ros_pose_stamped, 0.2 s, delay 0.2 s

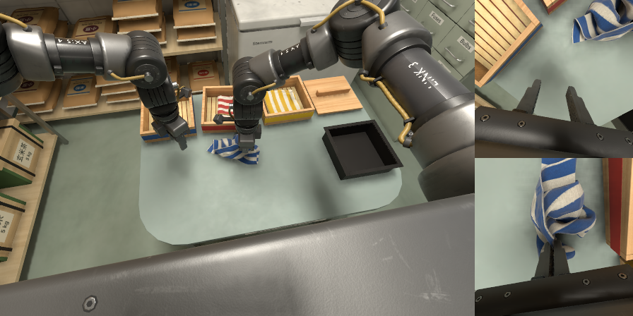R 499 -111 50, 0 0 -100, 98 -18 0, 4. L 521 100 121, 0 1 -100, -82 -57 0, 44. Camera 115 -12 685, 48 -9 -87, -18 -98 0
right_pose: {position: {x: 0.4992, y: -0.1105, z: 0.0501}, orientation: {x: 0.768, y: 0.641, z: -0.002, w: 0.001}}
right_gripper: {position: 0.0037}
left_pose: {position: {x: 0.5207, y: 0.0999, z: 0.1214}, orientation: {x: -0.887, y: 0.462, z: 0.001, w: 0.003}}
left_gripper: {position: 0.0442}

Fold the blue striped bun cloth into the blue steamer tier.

right_pose: {position: {x: 0.4994, y: -0.1106, z: 0.0499}, orientation: {x: 0.768, y: 0.641, z: -0.001, w: 0.001}}
right_gripper: {position: 0.0137}
left_pose: {position: {x: 0.5207, y: 0.1001, z: 0.1210}, orientation: {x: -0.887, y: 0.463, z: 0.001, w: 0.002}}
